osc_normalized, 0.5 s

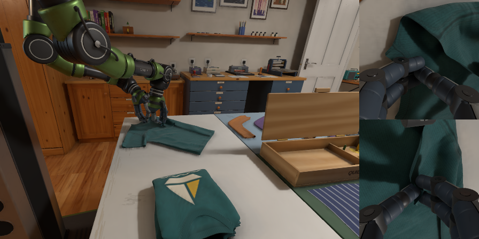R 444 129 33, 24 31 -92, 74 55 38, 0, tips 0 -7 146, 12 5 147, -12 4 148. L 380 203 16, 20 -24 -95, 62 -72 31, 0, tips 0 3 144, 12 -2 145, -12 -2 146. Base. Camera 283 -655 362, 29 88 -37, 95 -30 3

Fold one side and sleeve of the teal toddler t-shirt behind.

[-0.057, -0.020, 0.126, -0.002, 0.001, -0.075, 1.00, 0.000, 0.000, 0.000, 0.000, 0.000, 0.000, 0.000, 0.000, 0.000, 0.000, 0.000, 0.000, 0.000, 0.000, 0.000, 1.00, 0.000, 0.000, 0.000, 0.000, 0.000, 0.000, 0.000, 0.000, 0.000, 0.000, 0.000, 0.000]
